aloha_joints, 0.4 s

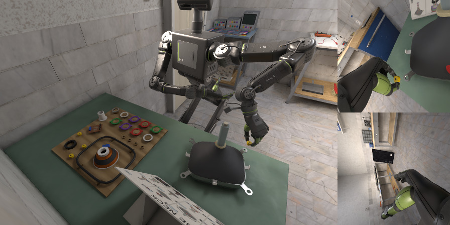R joints 40 -9 -90 95 -66 49 -119, 13 257 173, -94 11 34, -12 80 -59, 96, tips 15 -12 123, 21 106 124, 4 106 125, -13 107 122, -28 104 102. L joints 49 111 -76 130 47 -73 104, 246 544 87, -10 2 -99, -35 -94 2, 7, tips 15 -31 124, 15 -61 125, 7 -45 62, -10 -43 56, -22 -42 51. Torso joints 380. Base. Camera 834 661 650, -51 -59 -62, -74 67 -3
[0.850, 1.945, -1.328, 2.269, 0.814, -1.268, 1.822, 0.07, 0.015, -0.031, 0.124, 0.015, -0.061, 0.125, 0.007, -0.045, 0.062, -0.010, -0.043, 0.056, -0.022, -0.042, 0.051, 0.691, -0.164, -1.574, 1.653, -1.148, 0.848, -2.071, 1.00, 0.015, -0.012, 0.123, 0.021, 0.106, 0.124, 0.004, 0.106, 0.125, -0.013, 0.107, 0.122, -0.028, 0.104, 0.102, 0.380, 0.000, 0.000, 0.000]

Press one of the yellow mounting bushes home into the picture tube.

[0.824, 1.815, -1.231, 2.209, 0.853, -1.449, 1.687, 0.00, 0.017, -0.043, 0.120, 0.018, -0.048, 0.121, 0.007, -0.045, 0.062, -0.010, -0.043, 0.056, -0.022, -0.042, 0.051, 0.691, -0.163, -1.575, 1.654, -1.149, 0.847, -2.071, 1.00, 0.015, -0.012, 0.123, 0.021, 0.106, 0.124, 0.004, 0.106, 0.125, -0.013, 0.107, 0.122, -0.028, 0.104, 0.102, 0.380, 0.000, 0.000, 0.000]
